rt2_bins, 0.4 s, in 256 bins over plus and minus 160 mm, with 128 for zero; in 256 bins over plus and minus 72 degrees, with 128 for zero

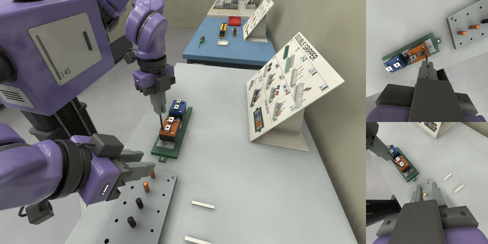R 450 -249 187, 33 63 -71, 88 -47 -1, 26. L 407 -50 162, 4 -3 -100, -55 -83 0, 4. Base. Camera 580 -408 471, -20 71 -68, 96 27 0

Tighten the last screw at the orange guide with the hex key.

0 128 128 128 128 128 128 183 127 128 128 128 127 37 255 128 128 128
